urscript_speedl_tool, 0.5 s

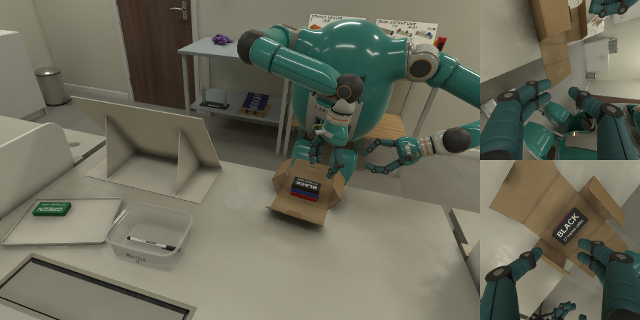R 259 468 682, -6 100 2, -34 -4 94, 54, tips 0 -36 146, 12 35 147, -12 35 146. L 440 502 780, -80 51 31, -36 -83 43, 26, tips 0 22 146, 12 -21 146, -12 -21 146. Base. Camera 1345, 2 56 83, 100 -4 0

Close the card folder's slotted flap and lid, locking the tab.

speedl(in_tool([0.030, 0.007, 0.010, 0.05, -0.01, -0.71]), a=5) # right
rq_move(145) # right
set_thumb([0.000, 0.000, 0.000]) # right
set_index([0.000, 0.000, 0.000]) # right
set_middle([0.000, 0.000, 0.000]) # right
speedl(in_tool([-0.013, -0.001, 0.024, -0.03, 0.07, -0.17]), a=5) # left
rq_move(202) # left
set_thumb([0.000, 0.000, 0.000]) # left
set_index([0.000, 0.000, 0.000]) # left
set_middle([0.000, 0.000, 0.000]) # left
set_base([0.000, 0.000, 0.000])
